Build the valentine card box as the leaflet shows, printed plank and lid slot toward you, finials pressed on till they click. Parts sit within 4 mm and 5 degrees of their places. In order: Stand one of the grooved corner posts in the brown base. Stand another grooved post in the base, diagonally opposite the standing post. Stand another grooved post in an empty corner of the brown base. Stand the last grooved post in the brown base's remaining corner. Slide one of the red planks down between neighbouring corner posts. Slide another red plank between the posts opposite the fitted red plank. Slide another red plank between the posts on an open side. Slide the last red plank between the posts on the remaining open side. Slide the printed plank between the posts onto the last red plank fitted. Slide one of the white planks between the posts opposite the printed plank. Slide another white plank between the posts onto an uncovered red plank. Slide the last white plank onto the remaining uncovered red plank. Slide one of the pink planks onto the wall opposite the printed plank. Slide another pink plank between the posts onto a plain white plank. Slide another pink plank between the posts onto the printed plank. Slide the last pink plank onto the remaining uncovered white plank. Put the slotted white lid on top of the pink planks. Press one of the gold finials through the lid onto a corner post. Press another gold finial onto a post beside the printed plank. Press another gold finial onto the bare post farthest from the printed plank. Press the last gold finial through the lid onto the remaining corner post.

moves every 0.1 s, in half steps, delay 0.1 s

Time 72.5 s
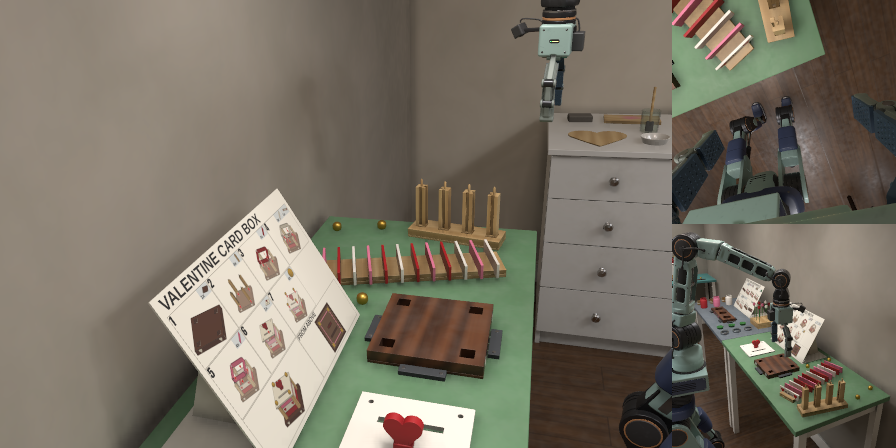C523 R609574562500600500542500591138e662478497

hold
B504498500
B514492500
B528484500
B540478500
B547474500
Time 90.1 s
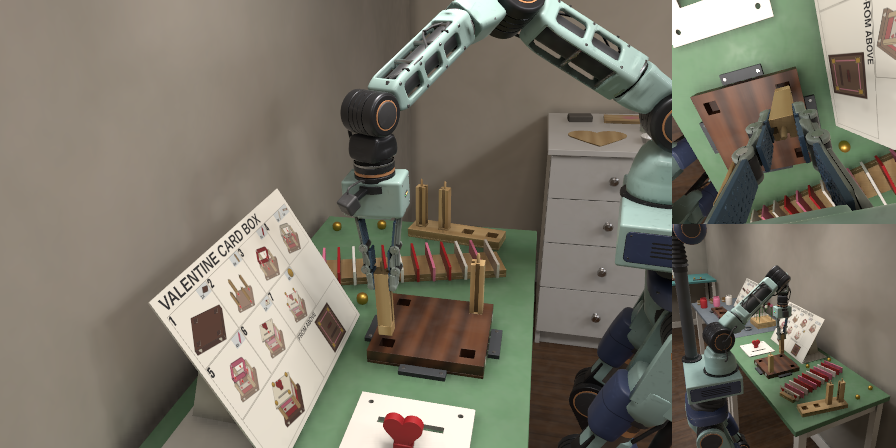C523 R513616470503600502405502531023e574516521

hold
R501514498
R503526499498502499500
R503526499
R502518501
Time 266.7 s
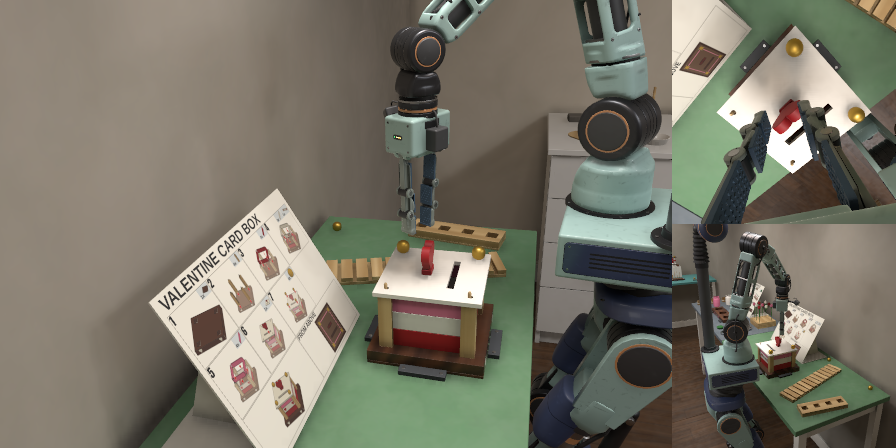C523 R531597487499600500574501567035e600479513

hold
hold
hold
R495494518
R487492539
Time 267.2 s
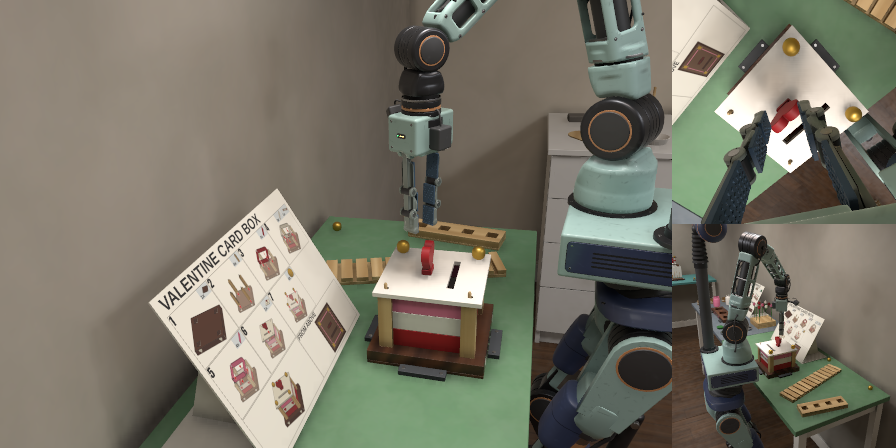C523 R532597487499600500574501567035e601479513

R478498568
R468510590500500500503
R463518601
R464522604
R468524601
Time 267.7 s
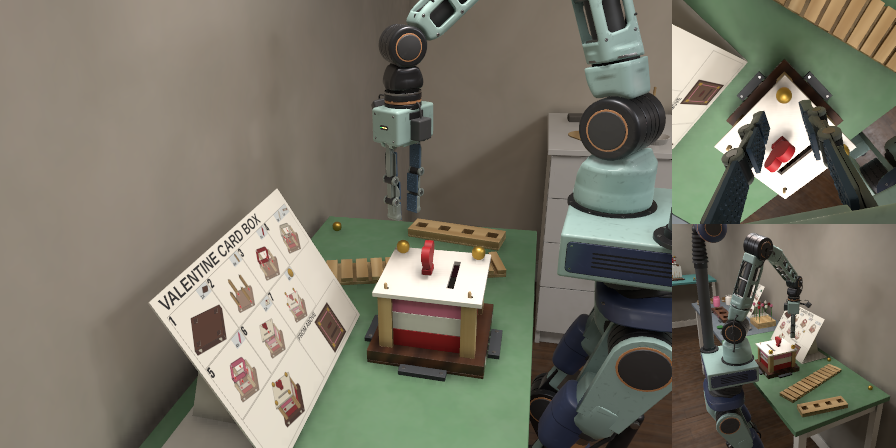C523 R524599509499600499574501567038e596482523

R467524603
R465526602e472530562
R466528600502500501503
R466530600
R467530599
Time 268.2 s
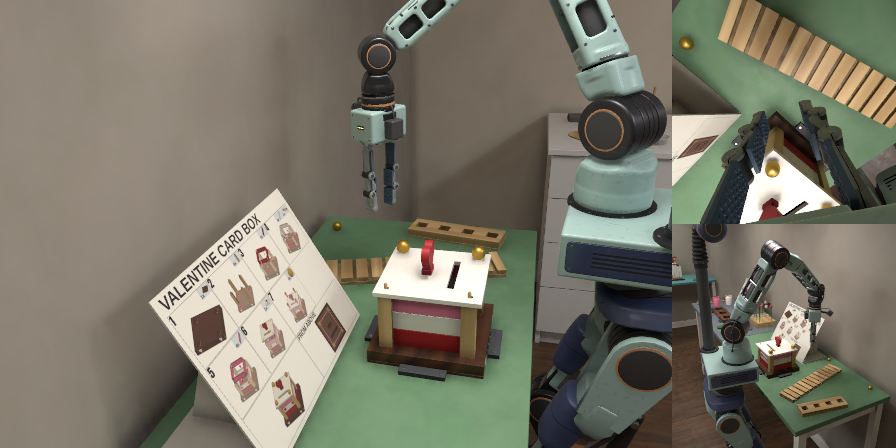C523 R515606537499600499574501567041e589490540

R465532598
R464532599
R466534600
R468534597502500501503e474554554
R466536596
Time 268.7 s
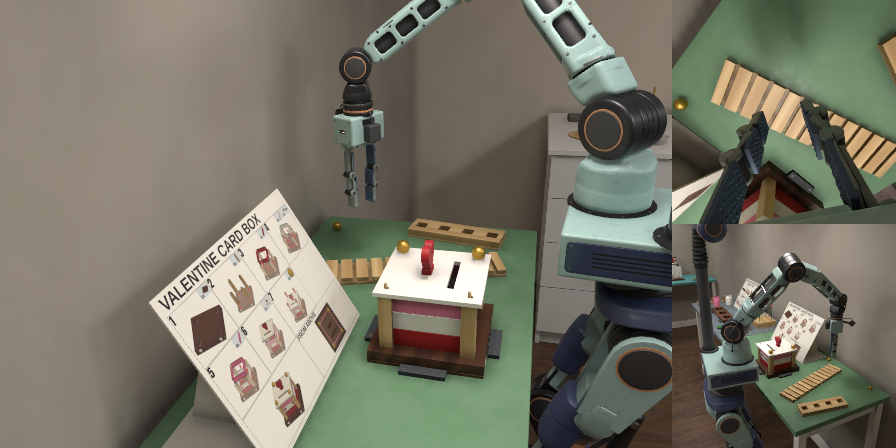C523 R506615564500600499574501567042e581503554

R465538598
R466540596
R466542596502500501500
R467544594
R467546591
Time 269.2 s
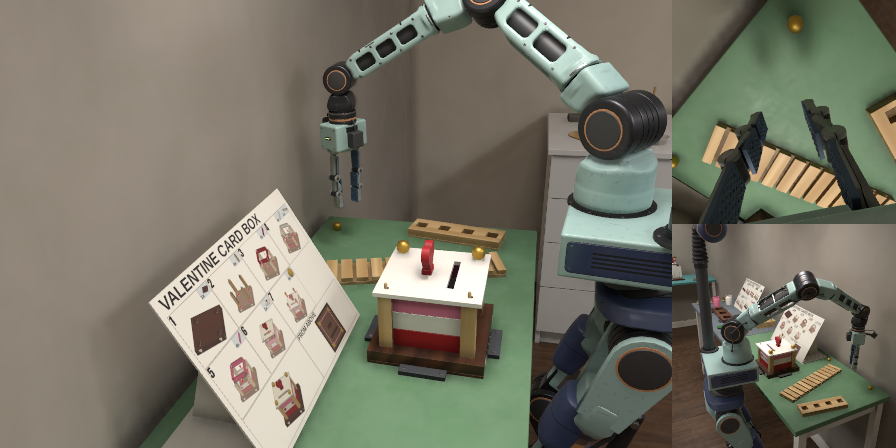C523 R497625590500600499574501567044e572523566

R469550583
R473554572
R481546549
R489532524
R493514508
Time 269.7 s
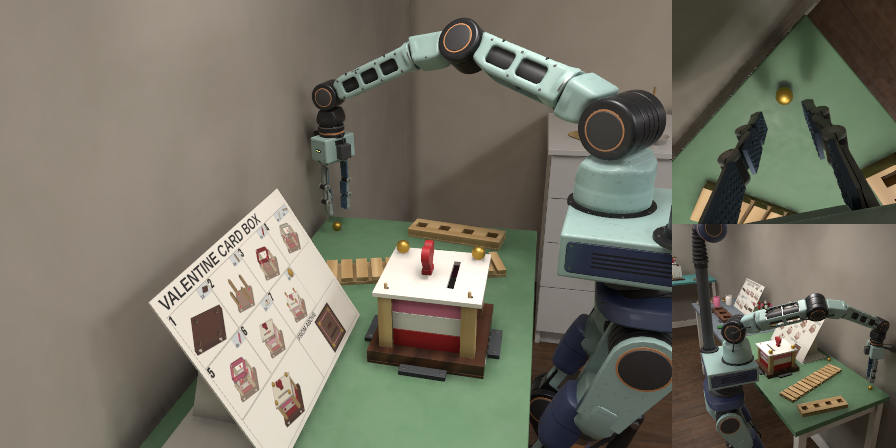C523 R491638609500600499574501567044e564542570

hold
hold
hold
hold
R500514500
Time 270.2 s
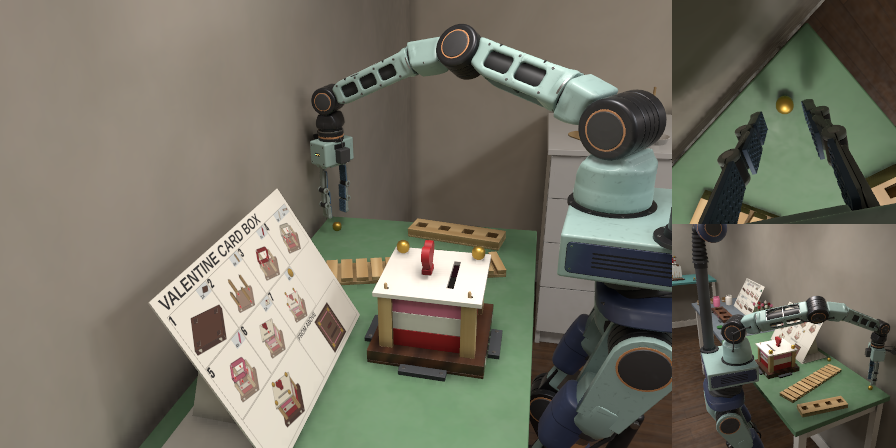C523 R491639609499600500574501567044e564542570

R500530500501500498500
R500542500
R499542502
R500536500e501524507
R498522499
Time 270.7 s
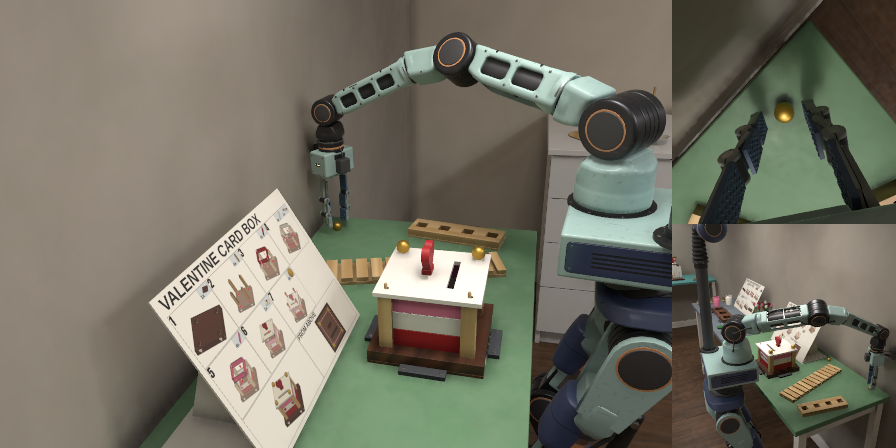C523 R491648610500600500574500567044e563548571

R500508500
R500502500
R502500501500500500460
R500500500500500500460
R500500500500500500460
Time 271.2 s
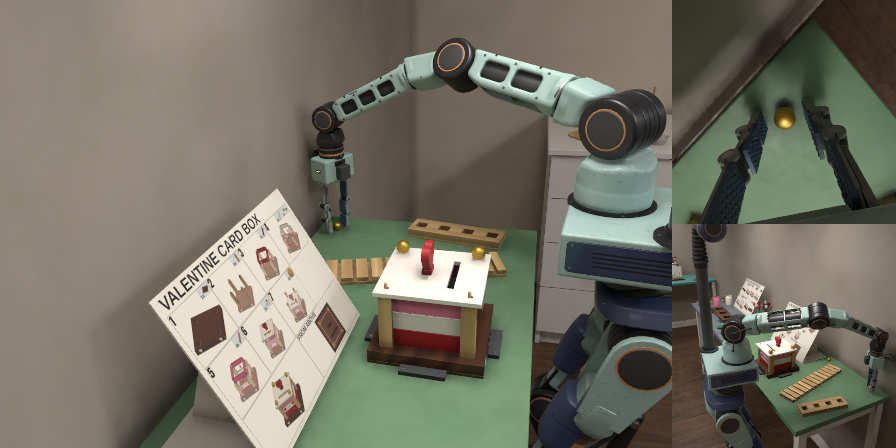C523 R491650609500600500574500567042e563549571

R500500500500500500462
hold
hold
hold
hold
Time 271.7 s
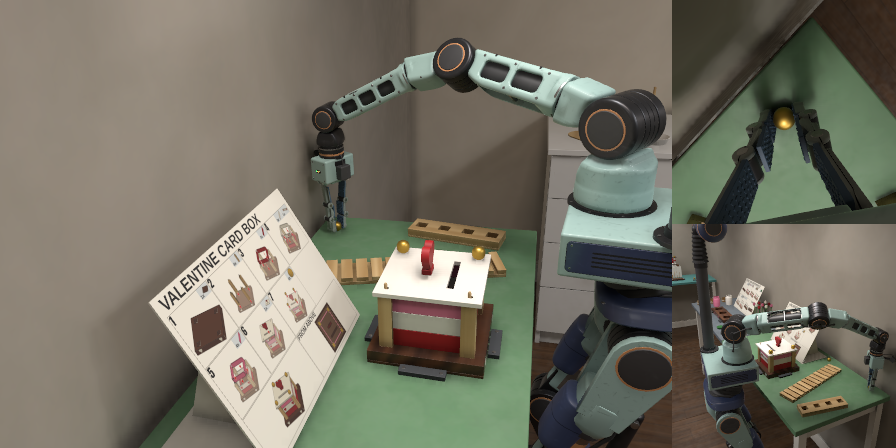C523 R491650609500600500574500567022e563549571

R501480494
R503460483
R507440460
R512434433
R515436417
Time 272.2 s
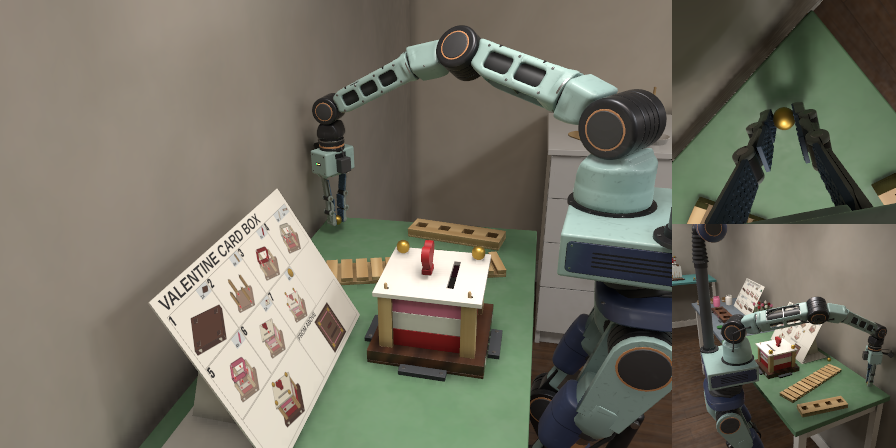C523 R492641603500600500574500567022e566535569

R516442408
R516450403498500499500
R515454400e523434467
R516458399
R518460400
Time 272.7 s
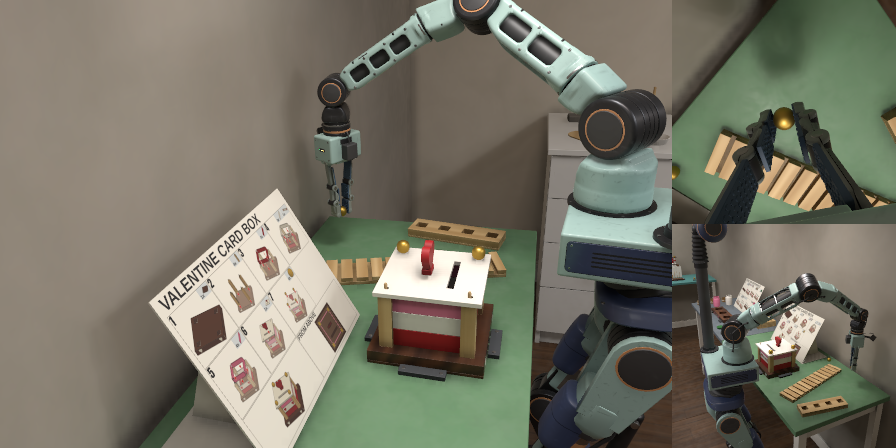C523 R496626578499600501574500567022e573514559

R516462399
R516464399
R516466399
R518468400
R518468395e515464460
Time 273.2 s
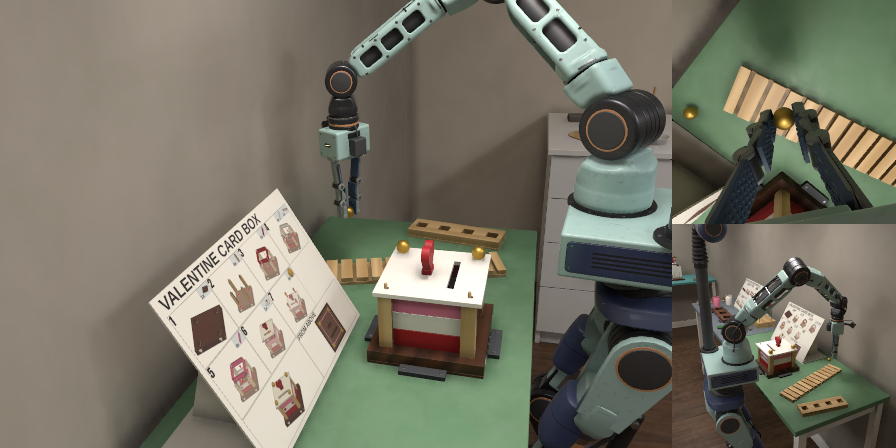C523 R500617550499600501574500567022e576500546

R517470397
R516472399
R517474397497500501500
R518474395
R518476395
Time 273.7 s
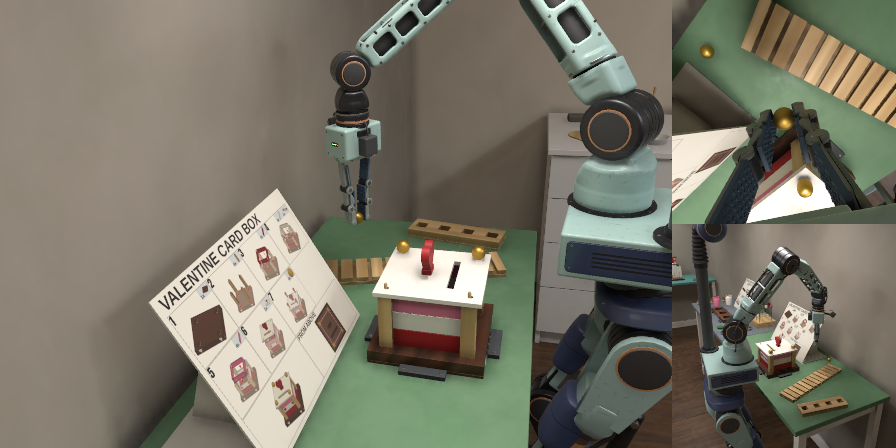C523 R505609522499600500574501567022e579492533

R518478395
R519480394e501488462
R517482393e497492464
R516486394e493494464
R518494395e488498464
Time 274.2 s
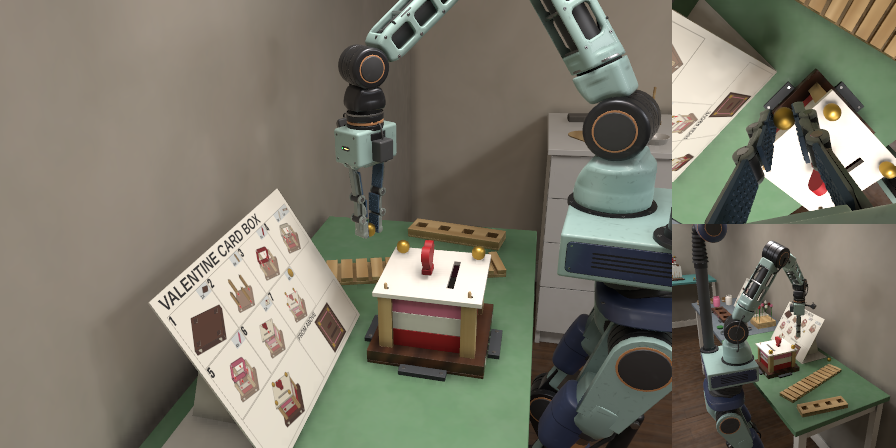C523 R510603493499600500574501567022e579488522

R518502400e483502465
R514516418e476508473
R508528445e475512483
R503528474
R502522492
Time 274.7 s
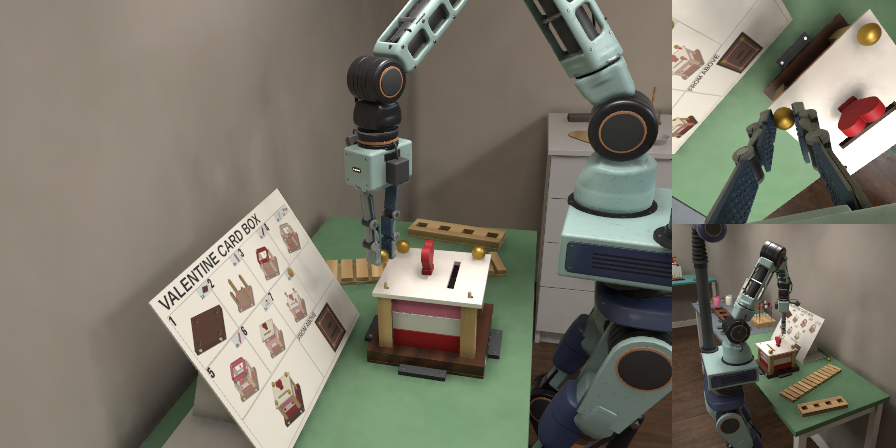C523 R514607472499600500574500567022e574491515

hold
R500504500
hold
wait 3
R499498502
hold
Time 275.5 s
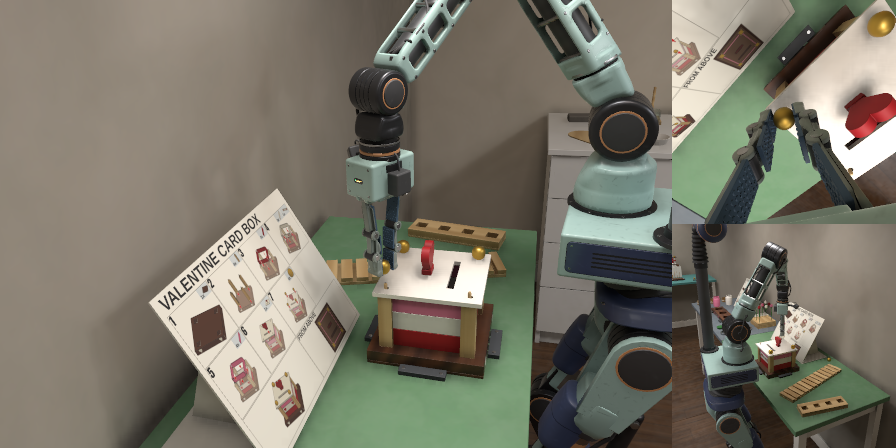C523 R514609471499600500574501567022e573491515

hold
hold
R503510495
R507520492
R506520494
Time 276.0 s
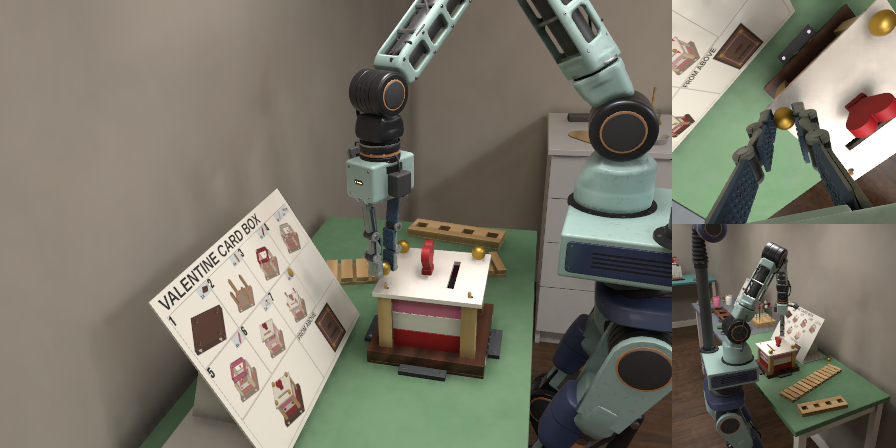C523 R514611471499600500574501567022e572491515

R504516498
R501514498
R500512500
R500508500
R500502500
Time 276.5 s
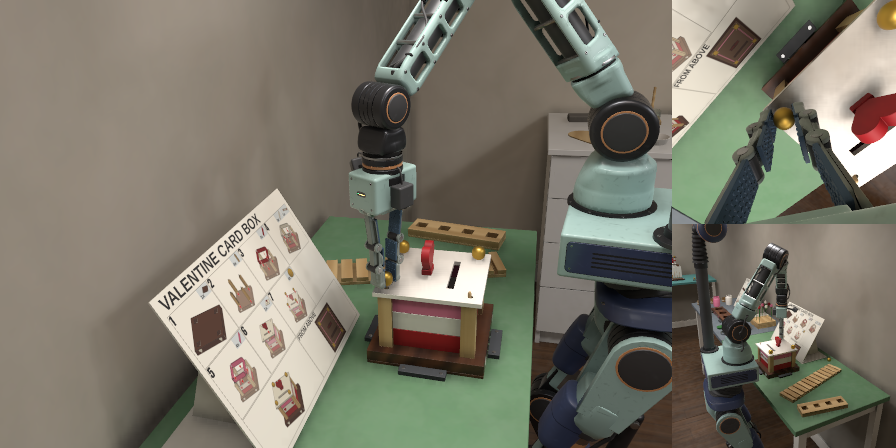C523 R515615470499600500574501567022e570493514

hold
hold
R500508500
R500518500
R500524500
R500524500
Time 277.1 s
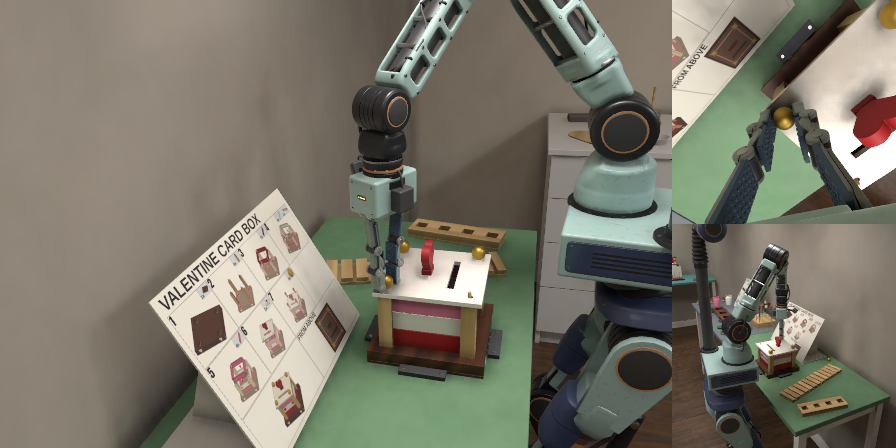C523 R515616470499600500574501567022e569493514

hold
hold
R502522501
hold
R502518501
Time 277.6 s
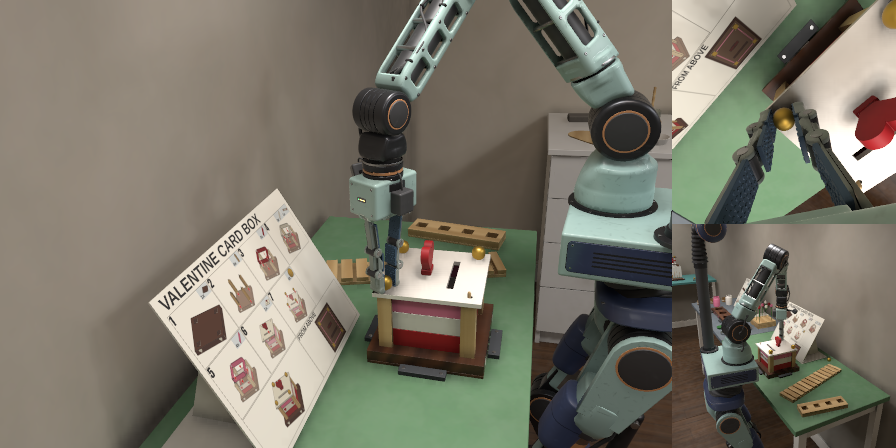C523 R514617470498600500574502567022e569493514

R502512501
R502504501
R502496501
R500492500
R500490500
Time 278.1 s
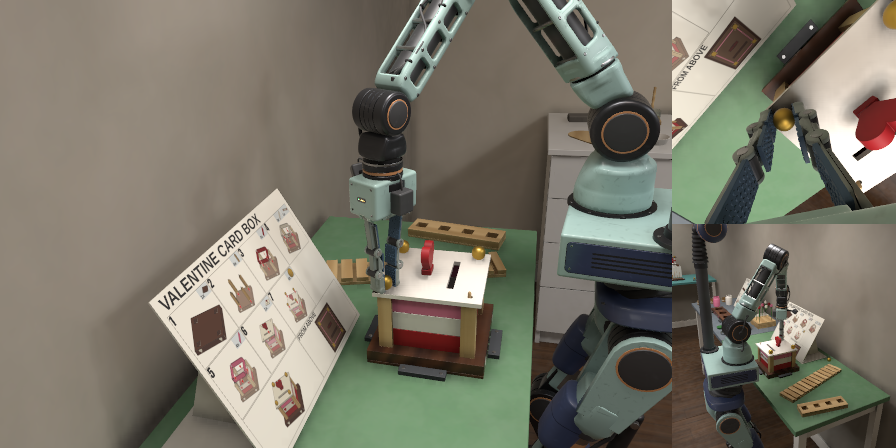C523 R514617470499600499574501567022e570493514

hold
hold
hold
R501502498
R501506498503500499514
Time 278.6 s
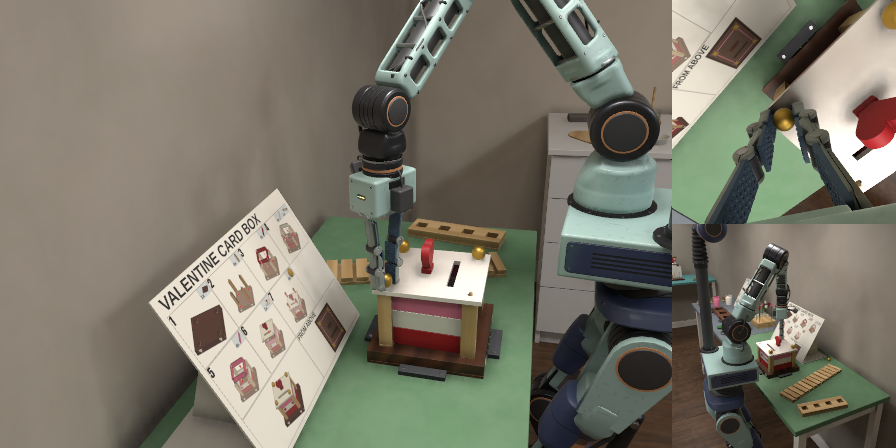C523 R514616470499600499574502567022e570493514

hold
R500502500500500500500
hold
hold
hold
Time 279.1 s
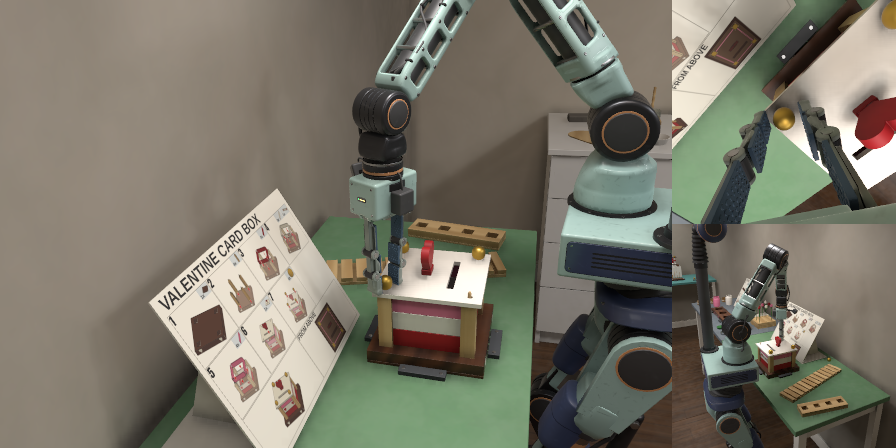C523 R514617470499600500574501567036e569493514

R500480500
R500458504e520488509
R497436514500494500500
R494430531500484500500
R491452545498474499500
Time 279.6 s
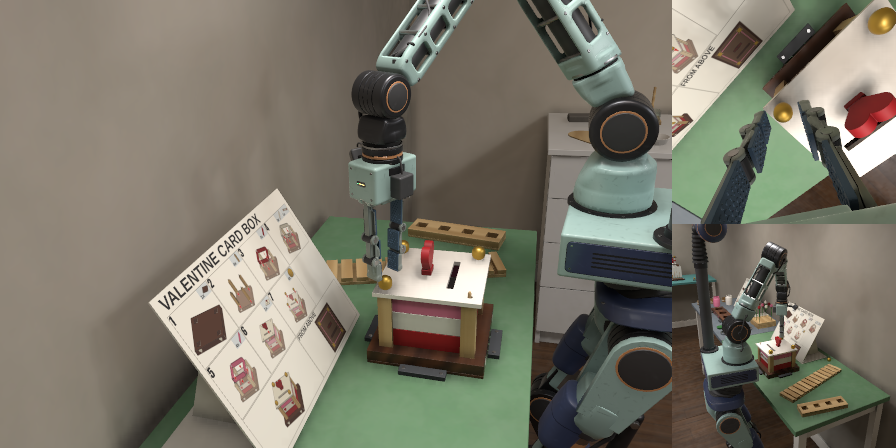C523 R514606472498600500572501570036e577489516

R489484556498466499503
R486502557498464499500
R489502551497462501500
R490500550499462502500
R489502551499464502500
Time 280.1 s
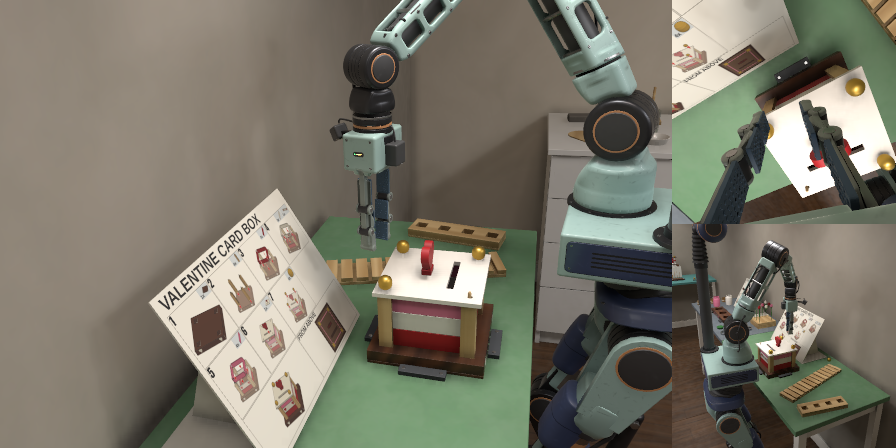C523 R511602486498600497546503589039e580489525

R490502550499464502500e503510539
R490502550499464502500
R490502550499464502500
R489502549499464502503
R490502550499462502500
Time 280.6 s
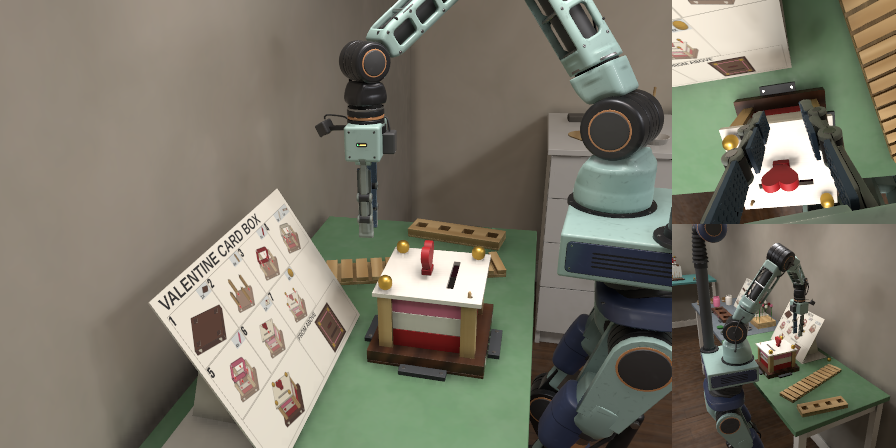C523 R509603500498600496513504599039e581492535

R490500550499462502500
R489502549499464502500
R487502548499464502500
R484506548501464503500e499524543
R481508546500464504500e496528544
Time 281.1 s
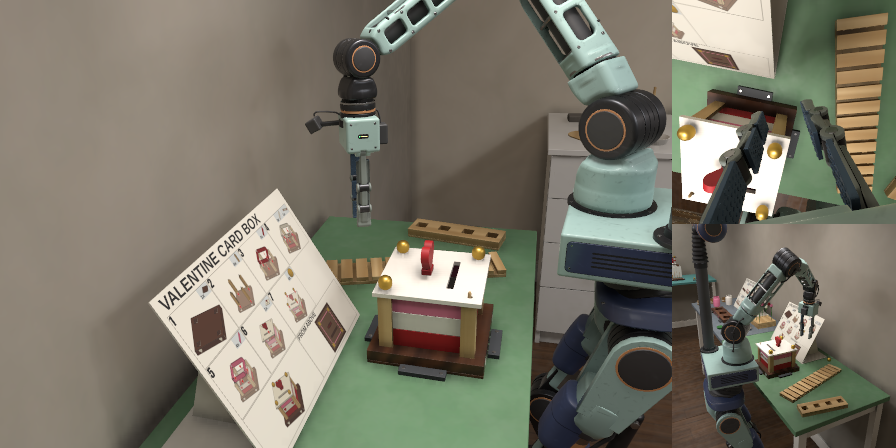C523 R505603514498600494478506597042e581497546

R475510544498464503500
R469512538499464502500
R466516531501464503500
R463520525500464504500
R461522520500464504500
